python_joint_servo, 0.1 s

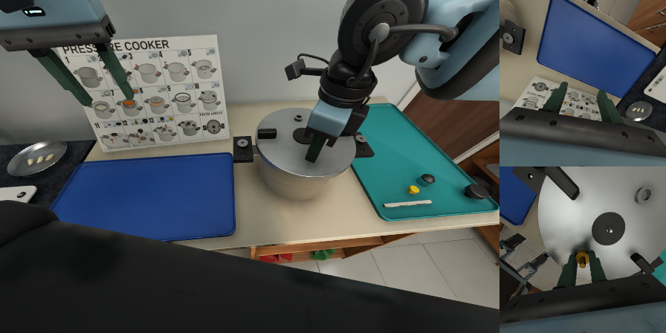R joints 137 27 -95 108 -70 89 12, 430 -77 164, 1 0 -100, 93 -37 0, 22. L joints 143 59 -83 112 116 -112 -94, 397 297 271, 0 0 -100, -46 89 0, 56. Torso joints 423. Base. Camera 178 13 422, 59 11 -80, 18 -98 0
right.servo_j([2.384, 0.468, -1.655, 1.884, -1.229, 1.550, 0.211])
right.gripper.move(0.022)
left.servo_j([2.496, 1.033, -1.456, 1.957, 2.031, -1.959, -1.637])
left.gripper.move(0.056)
torso.move(0.423)
base.move(0.000, 0.000, 0.000)

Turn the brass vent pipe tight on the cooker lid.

right.servo_j([2.435, 0.463, -1.716, 1.885, -1.196, 1.497, 0.713])
right.gripper.move(0.016)
left.servo_j([2.498, 1.033, -1.455, 1.955, 2.031, -1.961, -1.638])
